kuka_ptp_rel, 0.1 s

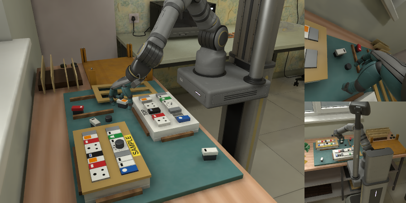R joints -20 37 18 91 -56 61 112, 515 181 903, 0 -1 -100, 70 -72 0, 35, tips 13 7 104, 13 71 105, 6 36 62. Torso joints 536. Base. Camera 681 949 1321, -30 -83 -46, -94 34 0

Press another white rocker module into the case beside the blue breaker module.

PTP_REL {A1 -0.26, A2 4.64, A3 -0.78, A4 -8.02, A5 1.41, A6 3.56, A7 -0.66}
GRIP(34.2)
